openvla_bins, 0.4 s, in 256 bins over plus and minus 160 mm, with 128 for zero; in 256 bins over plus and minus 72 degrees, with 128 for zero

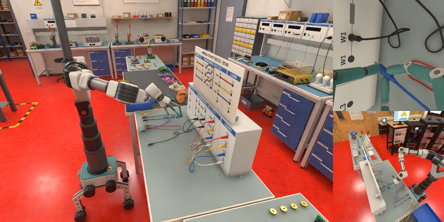R 91 37 1402, 63 62 48, -77 40 49, 15, tips 0 -21 200, 10 -2 195, -9 -2 195. Base. Camera 1619, -1 -88 -48

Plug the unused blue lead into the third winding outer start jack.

166 129 140 113 115 113 30 128 128 128 128 128 128 128 128 128 128 128 128
